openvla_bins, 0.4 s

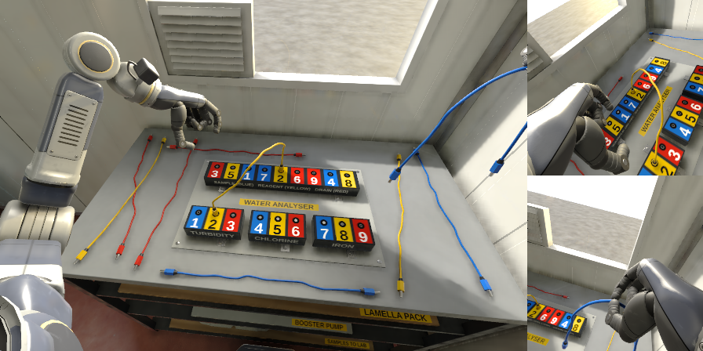R 372 -151 336, -43 36 83, 15 -87 46, 0, tips 18 37 107, 19 51 108, 6 45 63, -10 43 56, -22 42 51. L -133 -82 531, 27 80 54, -63 57 -53, 38, tips 15 -10 115, 15 -84 116, 7 -43 74, -10 -40 66, -22 -39 59. Base. Camera 1387, 0 -68 -73

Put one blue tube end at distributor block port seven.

126 128 129 129 127 127 1 128 128 128 128 128 128 128 128 128 128 128 128 128 128 128 190 134 123 128 128 128 101 128 128 128 128 128 128 128 128 128 128 128 128 128 128 128 128 128 128
